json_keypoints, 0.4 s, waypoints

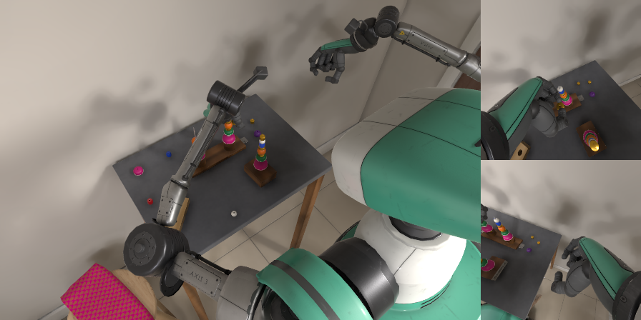R 515 -274 208, -12 41 -90, 99 0 -14, 17, tips 17 24 106, 17 69 108, 7 44 74, -10 40 66, -21 39 60. L 550 1 173, -12 -30 -94, -99 2 12, 5, tips 18 -32 106, 19 -60 108, 7 -43 68, -10 -42 60, -21 -40 55. Base. Camera 39 348 841, 48 -34 -81, -59 -81 -1
{"right": {"points": [530.1, -323.8, 316.2, 496.7, -274.4, 210.5, 533.6, -274.4, 205.3], "thumb": [17.0, 24.2, 106.1], "index": [17.2, 69.5, 107.5], "middle": [6.7, 43.5, 74.0], "ring": [-9.6, 40.4, 65.9], "little": [-21.1, 39.4, 59.9]}, "left": {"points": [564.7, 37.9, 286.6, 537.6, 1.5, 174.8, 562.2, 1.1, 171.7], "thumb": [17.6, -31.7, 106.2], "index": [18.6, -59.7, 107.7], "middle": [6.6, -43.3, 67.7], "ring": [-10.1, -41.6, 60.0], "little": [-21.3, -40.0, 54.6]}, "base": [0.0, 0.0, 0.000]}

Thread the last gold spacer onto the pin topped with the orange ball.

{"right": {"points": [530.2, -323.6, 316.4, 496.8, -274.3, 210.6, 533.6, -274.3, 205.5], "thumb": [16.9, 24.2, 106.1], "index": [16.4, 69.8, 107.5], "middle": [6.7, 43.5, 73.5], "ring": [-9.7, 40.4, 65.6], "little": [-20.9, 39.5, 60.0]}, "left": {"points": [616.5, 132.1, 300.4, 590.6, 95.5, 188.5, 613.3, 95.3, 185.7], "thumb": [17.5, -32.5, 105.8], "index": [18.3, -57.1, 107.1], "middle": [6.5, -43.3, 68.4], "ring": [-10.2, -41.8, 59.7], "little": [-20.8, -40.0, 54.6]}, "base": [0.2, 0.0, 0.000]}
